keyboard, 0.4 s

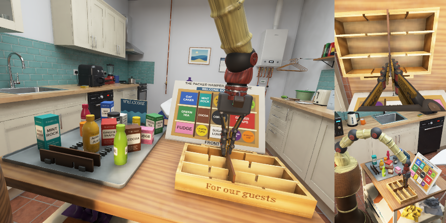R 210 220 482, 0 100 0, -97 0 23, 4. Base. Camera 288, 1 22 97, 100 -7 0

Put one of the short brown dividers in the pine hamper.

> f9 s1 x4
